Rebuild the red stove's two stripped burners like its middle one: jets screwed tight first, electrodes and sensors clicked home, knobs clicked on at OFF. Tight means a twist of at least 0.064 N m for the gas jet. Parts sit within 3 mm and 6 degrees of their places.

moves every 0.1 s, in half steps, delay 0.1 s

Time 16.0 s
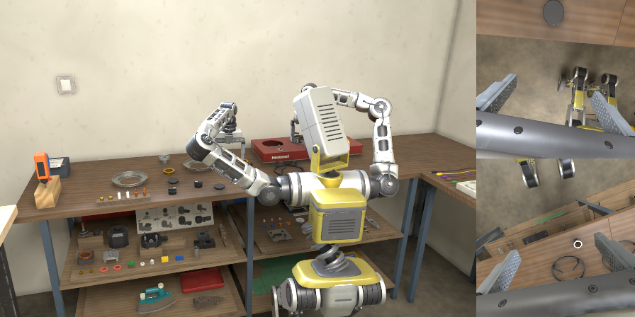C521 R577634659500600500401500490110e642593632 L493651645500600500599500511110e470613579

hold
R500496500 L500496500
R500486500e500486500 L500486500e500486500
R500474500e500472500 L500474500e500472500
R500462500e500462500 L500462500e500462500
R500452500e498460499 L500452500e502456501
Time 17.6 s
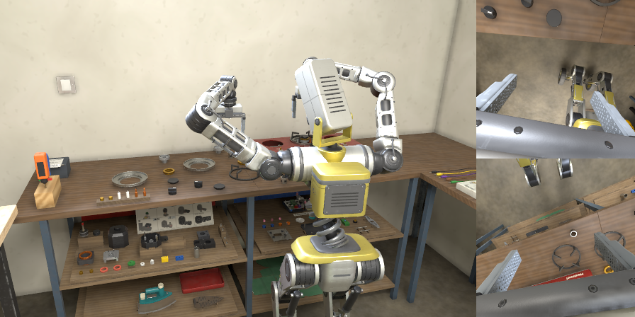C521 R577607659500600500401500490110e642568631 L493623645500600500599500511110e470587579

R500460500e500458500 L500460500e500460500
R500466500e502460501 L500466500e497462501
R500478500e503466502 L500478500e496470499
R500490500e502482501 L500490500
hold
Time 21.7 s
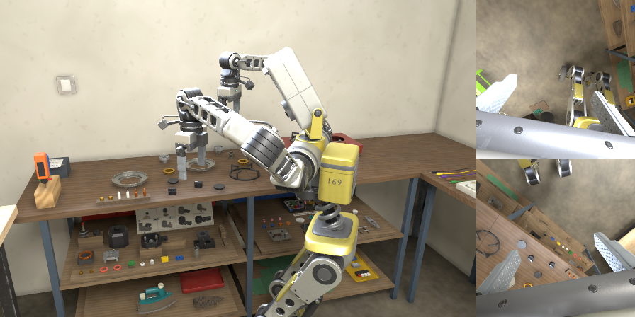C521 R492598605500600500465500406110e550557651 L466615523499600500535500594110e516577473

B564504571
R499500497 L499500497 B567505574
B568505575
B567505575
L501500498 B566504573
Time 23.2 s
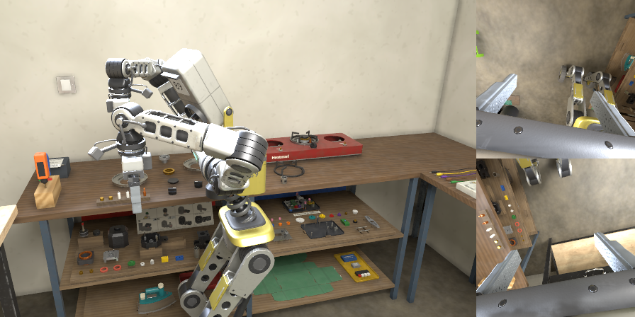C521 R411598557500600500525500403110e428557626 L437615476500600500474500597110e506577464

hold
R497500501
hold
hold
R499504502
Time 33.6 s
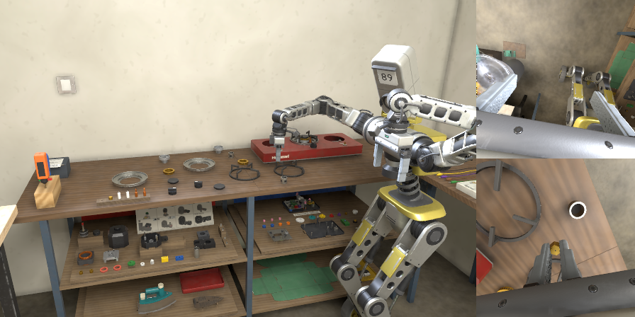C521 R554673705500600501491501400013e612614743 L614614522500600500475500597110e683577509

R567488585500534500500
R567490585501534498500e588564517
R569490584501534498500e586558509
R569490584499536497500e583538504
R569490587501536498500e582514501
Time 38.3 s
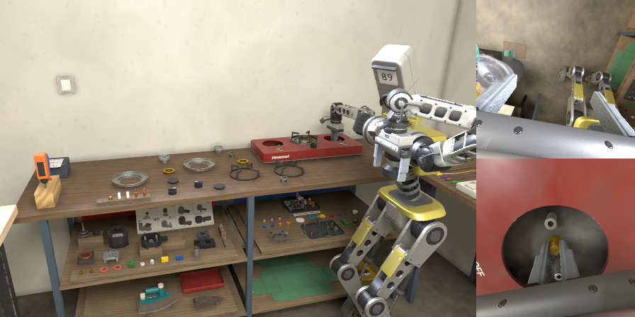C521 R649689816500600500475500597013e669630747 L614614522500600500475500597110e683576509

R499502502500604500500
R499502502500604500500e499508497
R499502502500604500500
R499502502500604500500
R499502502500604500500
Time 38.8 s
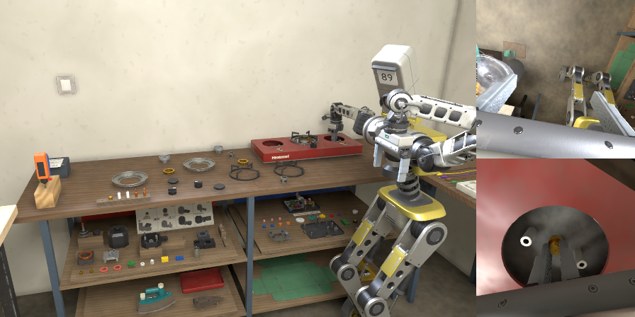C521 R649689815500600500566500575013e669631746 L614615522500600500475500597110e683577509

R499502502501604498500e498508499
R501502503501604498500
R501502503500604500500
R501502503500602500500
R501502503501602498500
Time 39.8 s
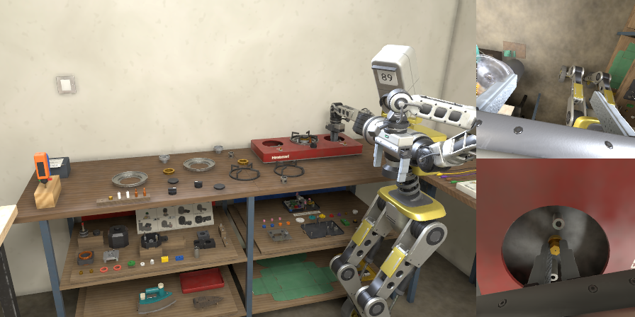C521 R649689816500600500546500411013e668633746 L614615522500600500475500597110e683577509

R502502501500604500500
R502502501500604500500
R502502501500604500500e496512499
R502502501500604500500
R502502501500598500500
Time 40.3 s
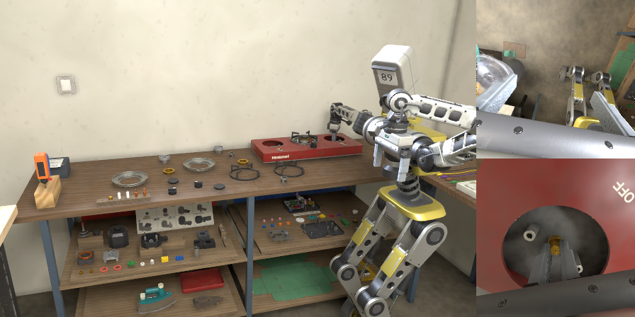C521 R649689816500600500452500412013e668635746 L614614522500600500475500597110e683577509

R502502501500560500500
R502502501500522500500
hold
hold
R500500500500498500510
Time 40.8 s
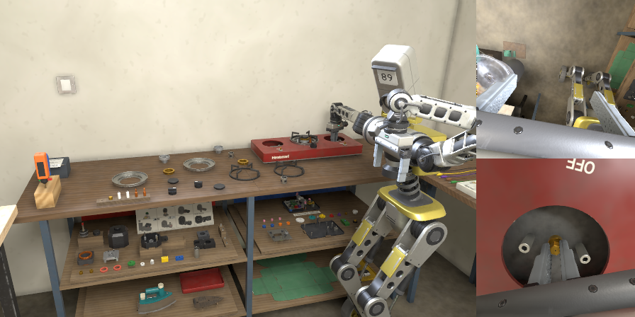C521 R649689816500600500423500436013e667635746 L614615522500600500475500597110e683577509

R500500500500492500509
R500500500500456500500
R500498500500416500500
R500498500500396500500
R500500500500394500500
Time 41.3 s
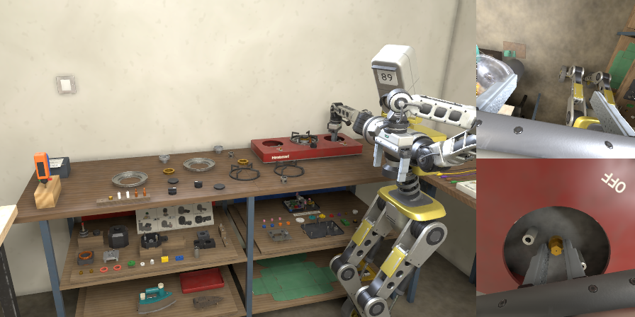C521 R649689816500600500456500410022e668634746 L614614522500600500475500597110e683577509

R499500502500394500500e498500499
R499500502500392500500
R498500499500392500500
R500500500500394500500
R500500500500394500500
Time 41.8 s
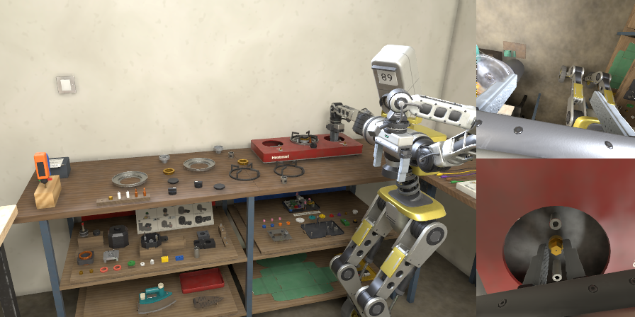C521 R649689816500600500553500415022e668633746 L614614522500600500475500597110e683577509

R500500500500394500500
R500500500500394500500e501500498
R500500500500392500500
R500500500500392500500
R502500501500394500500
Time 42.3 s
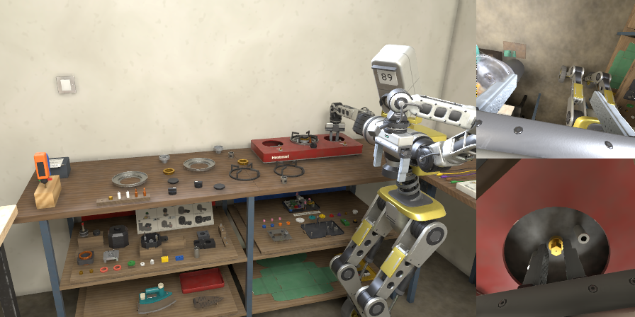C521 R649689816500600500600500498022e668631746 L614614522500600500475500597110e683577509

R500500500500394500500e501504498
R500500500500394500500
R500500500499394502500
R500500500500394500500
R500500500500392500500
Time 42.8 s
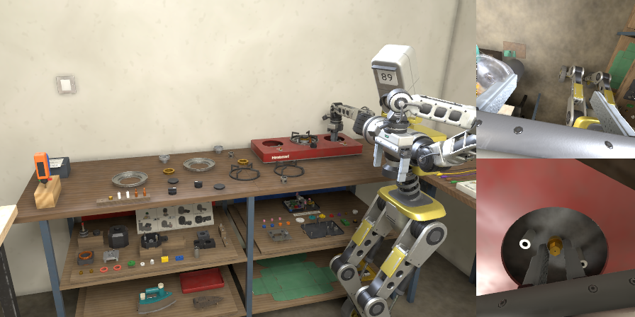C521 R649689816500600500556500583022e668631747 L614614522500600500475500597110e683577509

R501500498500392500500
R500500500500394500500
R500500500500394500500e500502500
R499500502499394502500
R500500500500394500500
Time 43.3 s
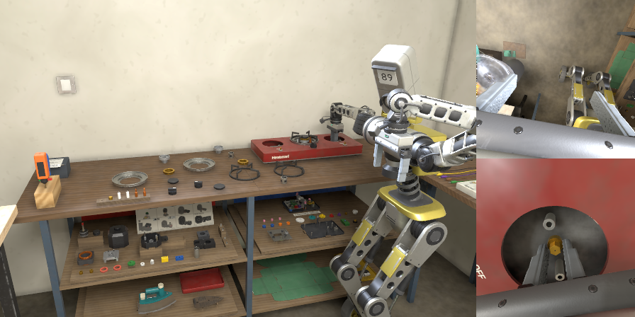C521 R649689816500600500460500592022e669629746 L614615522500600500475500597110e683577509

R500500500500394500500
R500500500500400500500
R500500500500434500500e499502502
R501500498500470500500
hold
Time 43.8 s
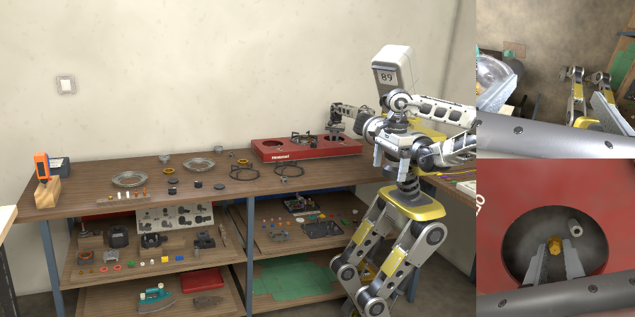C521 R649689816500600500407500536022e669629747 L614615522500600500475500597110e683577509

hold
R499500502500500500490
hold
hold
hold
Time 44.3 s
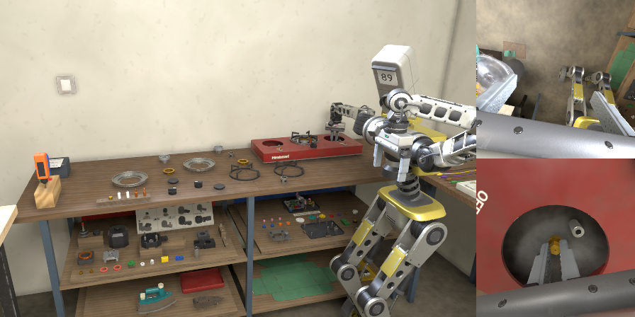C521 R649689816500600500406500534014e669629747 L614614522500600500475500597110e683577509

R500500500500508500500
R500500500500546500500
R500500500500586500500
R500500500500604500500e500504500
R500500500500606500500
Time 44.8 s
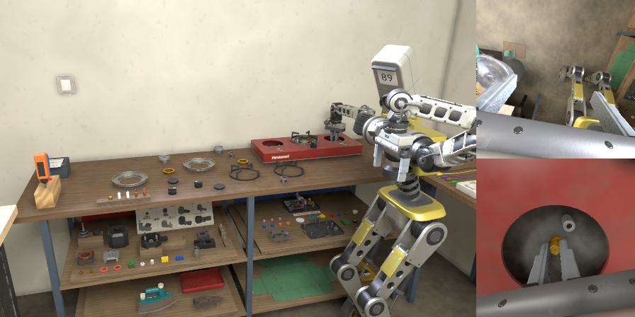C521 R649689816500600500429500570014e669629747 L614614522500600500475500597110e683577509

R498500499500608500500
R497500501500608500500e498504499
R499500502500608500500
R499500502500608500500
R499500502500608500500e497510498
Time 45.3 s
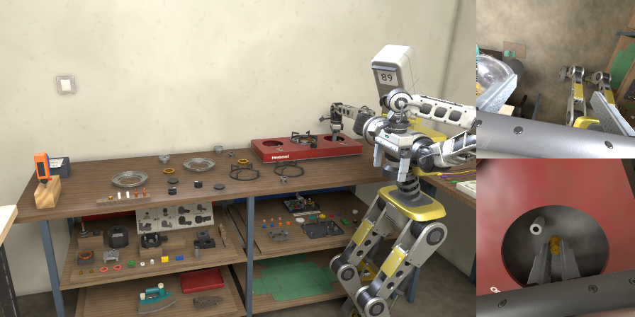C521 R649689816500600500521500598014e669630747 L614614522500600500475500597110e683577509

R499500502502608501500
R499500502502608501500
R498500503501608498500
R498500503501608498500
R499500504502608501500
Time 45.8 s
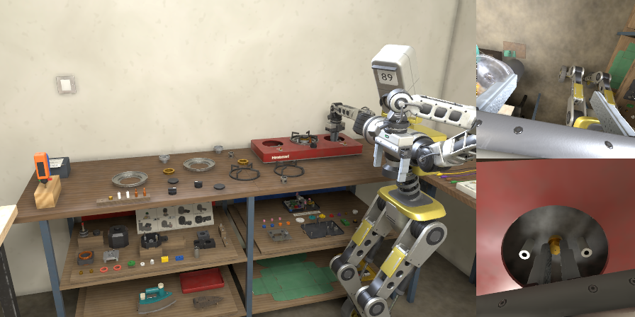C521 R649689815500600499594500534014e669631746 L614615522500600500475500597110e683577509

R501500503502608501500e500508500
R501500503501608498500
R501500503501608498500
R501500503500608500500
R501500503502608501500e500508500
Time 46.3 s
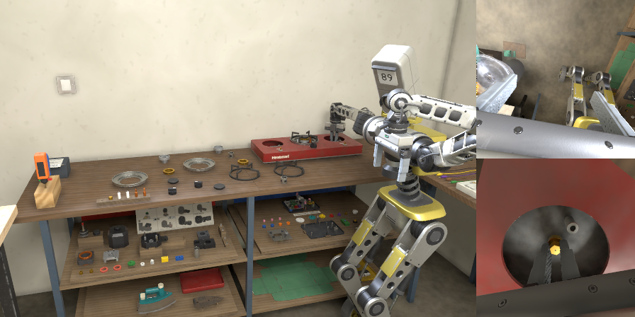C521 R649689815500600499579500438014e668632746 L614614522500600500475500597110e683577509

R501500503501608498500
R501500503501608498500
R502500501501608498500
R502500501500608500500e497510498
R502500501500608500500
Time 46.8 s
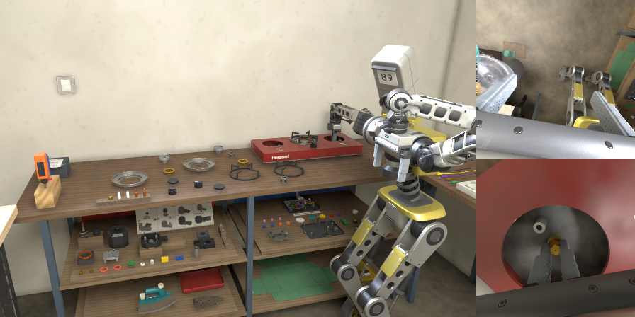C521 R649689816500600500489500401014e668633746 L614614522500600500475500597110e683577509

R502500501500608500500
R502500501500602500500
R502500501501564498500
R500500500501522498500
hold
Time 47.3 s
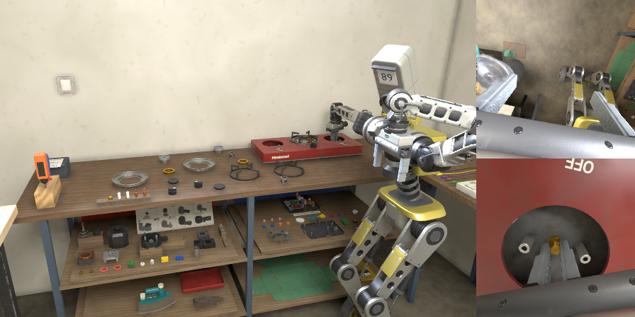C521 R649689816500600500422500437014e667635746 L614614522500600500475500597110e683577509

R500500500500500500500
R502500501500500500508
hold
hold
R498500499
R498500499500492500500
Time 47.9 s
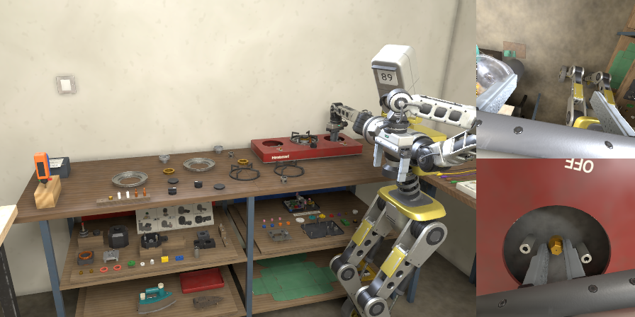C521 R649689816500600500422500438022e667635746 L614614522500600500475500597110e683577509

R500502500500456500500
R500500500500416500500e500500500
R500500500500396500500
R500500500500394500500
R502500501500394500500
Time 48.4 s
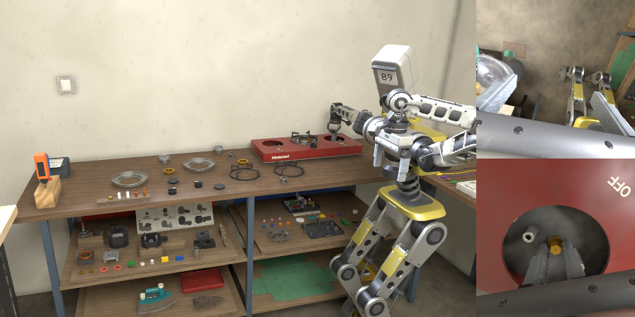C521 R649689816500600500464500407022e668634746 L614614522500600500475500597110e683577509

R500500500500394500500
R500500500500394500500e500500500
R500500500500392500500
R500500500500392500500
R500500500500394500500
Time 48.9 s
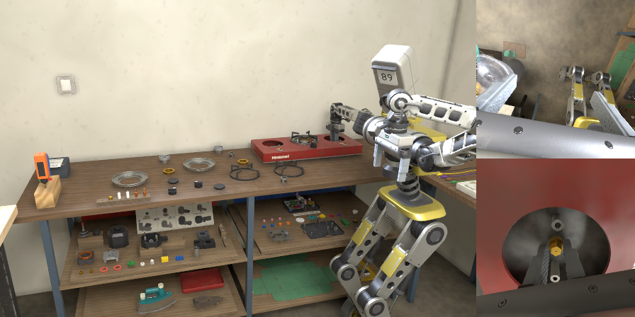C521 R649689816500600500558500419022e668633746 L614614522500600500475500597110e683577509

R500500500500394500500
R500500500500394500500e500500500
R500500500500394500500
R500500500500394500500
R500500500500392500500
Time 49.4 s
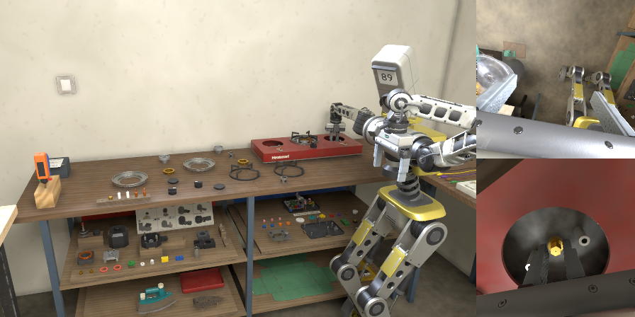C521 R649689816500600500600500505022e668632746 L614614522500600500475500597110e683577509

R500500500500392500500
R500500500500394500500e500502500
R500500500500394500500
R500500500500394500500
R500500500500394500500
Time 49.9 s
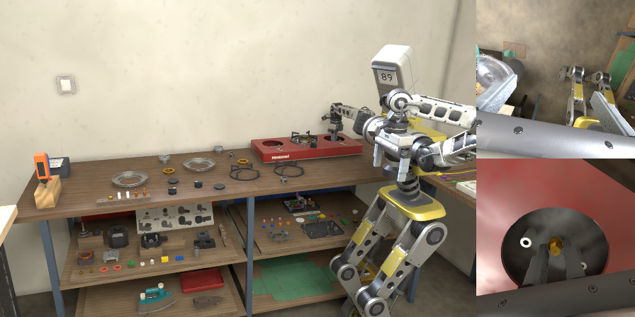C521 R649689816500600500549500587022e669631746 L614614522500600500475500597110e683577509

R500500500500394500500
R500500500500392500500e499504502
R500500500500392500500
R500500500500394500500
R500500500500394500500
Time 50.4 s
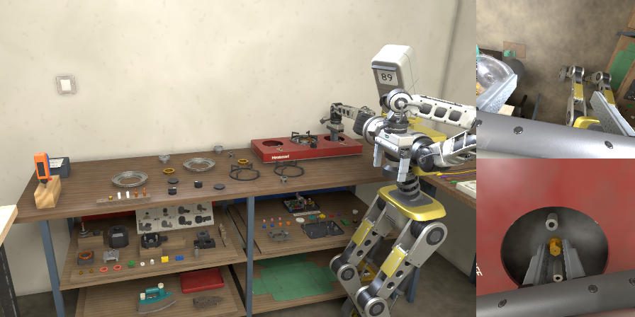C521 R649690816500600500453500588022e669630746 L614614522500600500475500597110e683577509

R500498500500400500500
R500500500498434499500
R500500500498470499500
hold
hold
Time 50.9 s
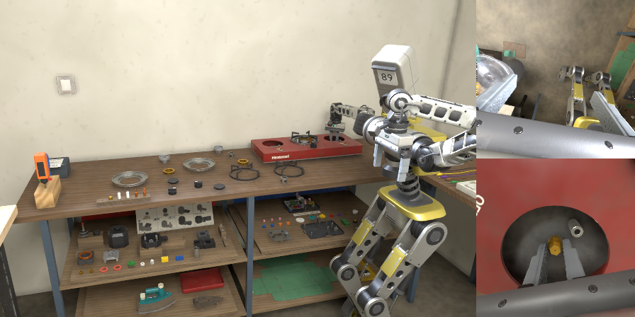C521 R649689816500600500407500537022e669629747 L614614522500600500475500597110e683577509

hold
R500500500500500500490
hold
hold
hold
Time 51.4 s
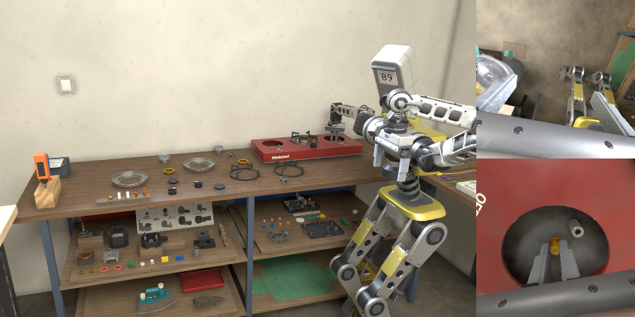C521 R649689816500600500407500536014e669629747 L614614522500600500475500597110e683577509

R500500500500524500500
R500500500500568500500e499510497
R500500500500598500500
R500500500502606501500
R499500502502606501500
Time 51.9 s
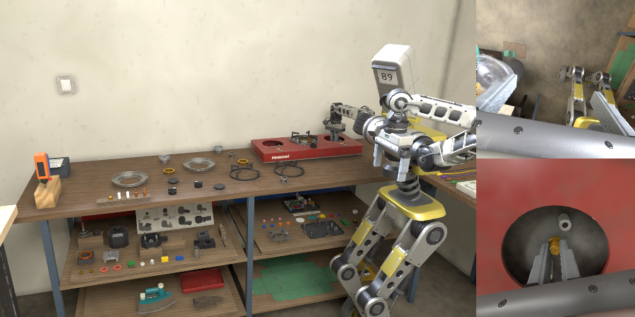C521 R649689816500600500438500578014e668630747 L614614522500600500475500597110e683576509

R499500502500608500500
R499500502500608500500
R499500502500606500500e498510499
R499500502500606500500
R499500502500608500500
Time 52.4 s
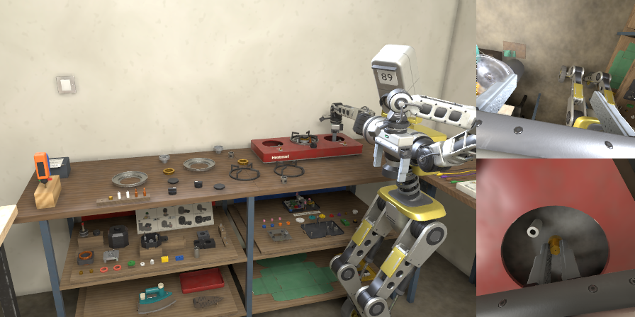C521 R649689816500600500533500595014e669630746 L614615522500600500475500597110e683577509

R499500502501608498500
R499500502501608498500
R499500502503608499500
R501500503502606501500e501508498
R501500503500606500500
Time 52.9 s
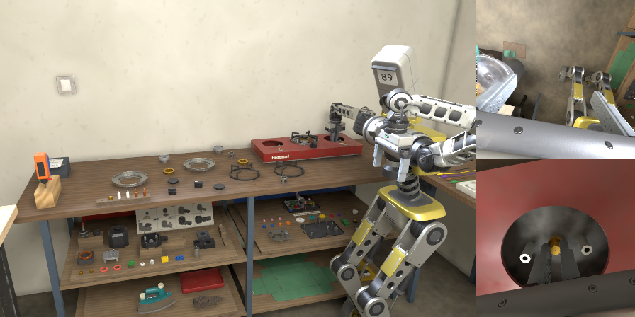C521 R649689815500600500597500523014e669631746 L614614522500600500475500597110e683577509

R501500503500608500500
R501500503501608498500
R501500503501608498500e498506499
R501500503501608498500
R501500503500608500500
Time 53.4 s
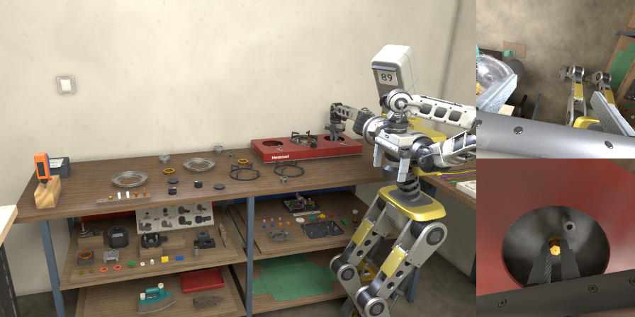C521 R649689816500600499571500430014e668632746 L614615522500600500475500597110e683577509

R501500503500606500500e497506498
R501500503501606498500
R502500501501608498500
R502500501501608498500
R502500501500608500500e497512498
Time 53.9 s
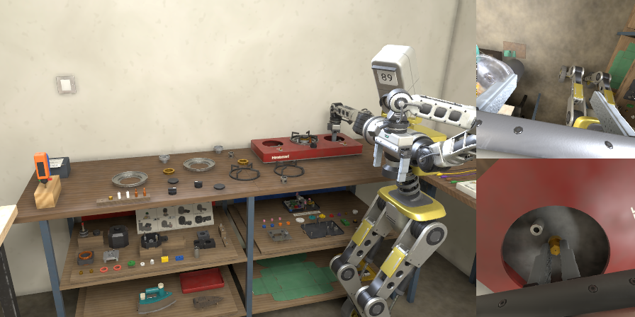C521 R649689816500600500479500402014e668633746 L614614522500600500475500597110e683577509

R502500501500608500500
R502500501500584500500
R502500501501540498500
hold
hold
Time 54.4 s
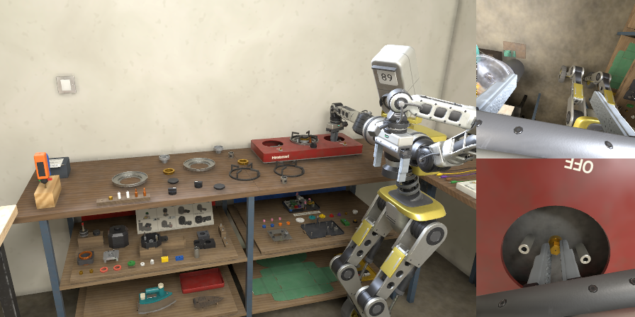C521 R649690816500600500422500437014e667635746 L614614522500600500475500597110e683577509

R500500500500500500508
hold
hold
hold
R500500500500492500500
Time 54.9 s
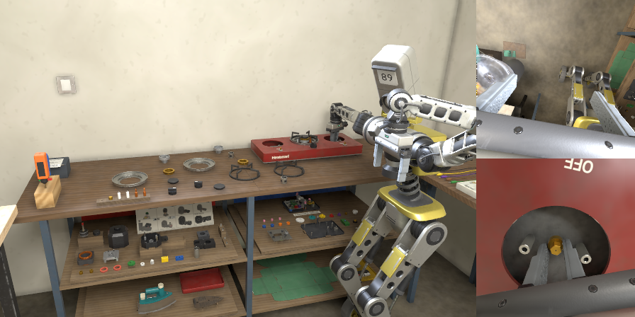C521 R649690816500600500422500438022e667635746 L614614522500600500475500597110e683577509

R500500500500456500500
R500500500500420500500
R500500500500404500500
R500500500500400500500
R500500500500400500500e500500500
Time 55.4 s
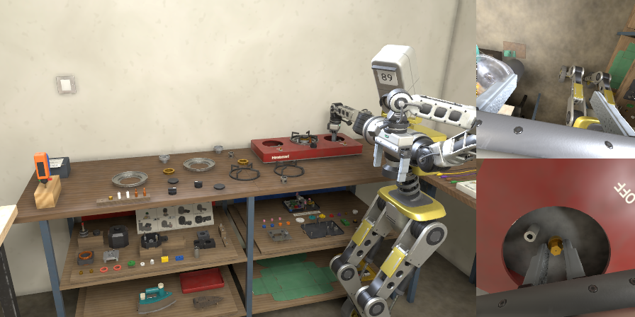C521 R649690816500600500470500405022e668634746 L614614522500600500475500597110e683577509

R500500500500400500500
R500500500500398500500
R502500501500398500500
R500500500500400500500
R500500500500400500500e500500500
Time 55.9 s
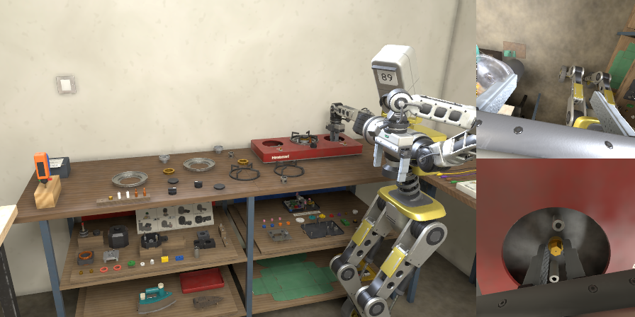C521 R649690816500600500560500420022e668632746 L614614522500600500475500597110e683577509

R500500500500400500500
R500500500500400500500
R500500500500400500500
R500500500500400500500
R500500500500398500500e500504500
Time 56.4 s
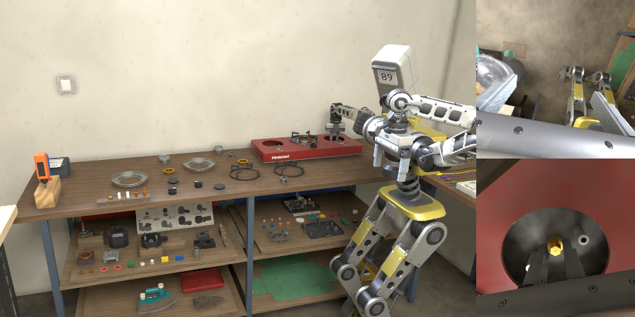C521 R649690816500600500600500501022e668631746 L614614522500600500475500597110e683577509

R500500500500398500500
R500500500500400500500
R500500500500400500500
R500500500500400500500
R500500500500400500500
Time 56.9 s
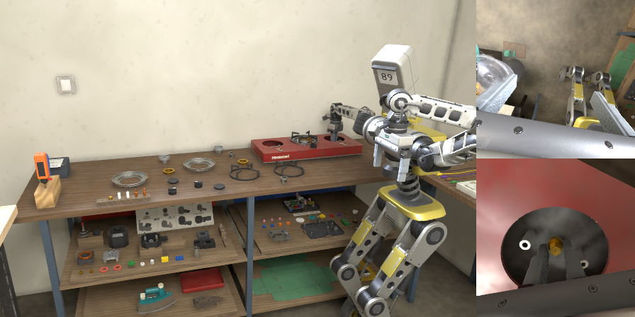C521 R649690816500600500558500582022e669631746 L614614522500600500475500597110e683576509

R500500500500400500500
R500500500499406502500e497506501
R500500500500436500500
R499500502500472500500
R502500501500492500500
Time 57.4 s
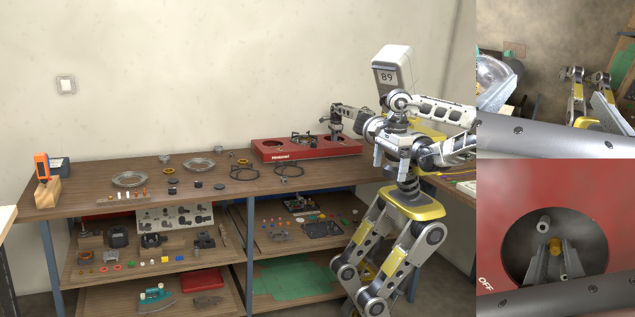C521 R649690816500600500486500599022e669630746 L614614522500600500475500597110e683577509

hold
hold
R500500500500500500490
hold
R499500502500508500500
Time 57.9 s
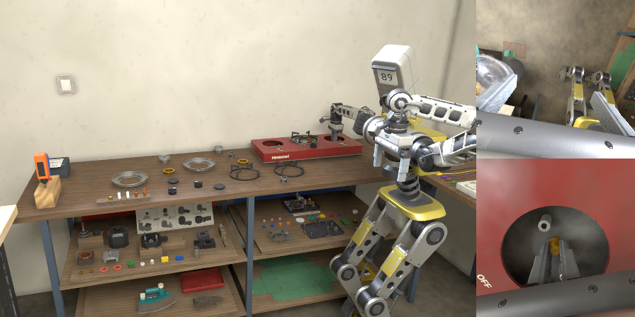C521 R649690816500600500484500599014e669630746 L614614522500600500475500597110e683577509

R499500502500544500500
R499500502500584500500
R499500502500602500500
R499500502501606498500
R499500502501608498500e498508499
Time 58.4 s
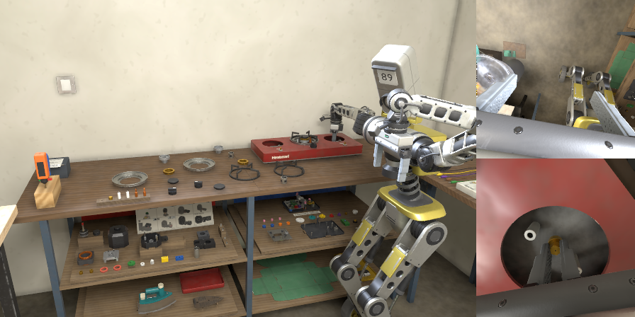C521 R649690816500600500544500590014e669630746 L614614522500600500475500597110e683577509

R499500502500608500500
R499500502502608501500
R499500502502606501500
R501500503500606500500
R501500503500606500500
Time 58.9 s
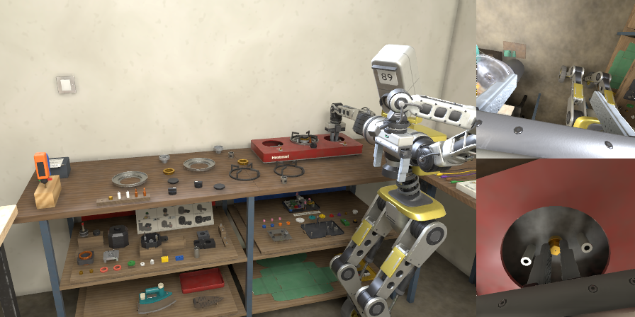C521 R649690816500600500599500513014e669631746 L614614522500600500475500597110e683577509

R501500503501606498500e498508499
R501500503501606498500
R501500503501608498500
R501500503501600498500
R501500503500562500500
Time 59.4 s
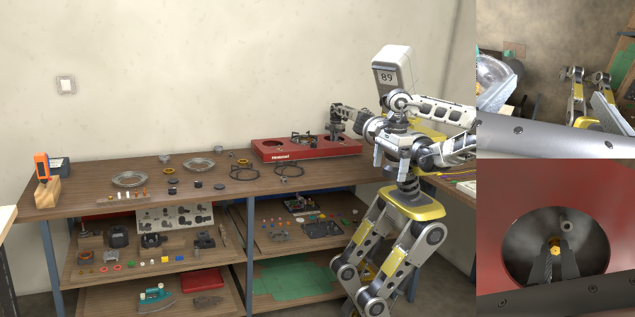C521 R649690816500600499565499424014e668632746 L614614522500600500475500597110e683577509

R501500503502522501500
hold
hold
R502500501501528498500
R501500503501554498500e496510499
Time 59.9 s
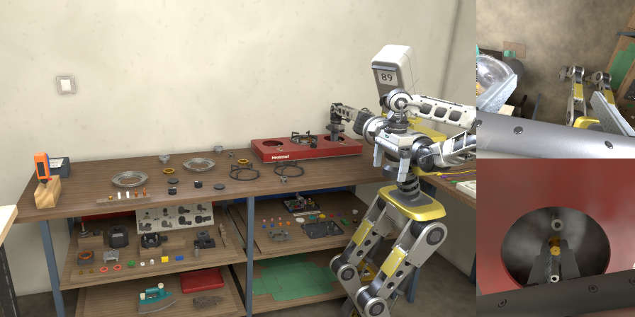C521 R649690816500600500549500413014e668632746 L614614522500600500475500597110e683577509

R501500503500562500500
R499500502500558500500
R499500502500538500500
R497500501
hold
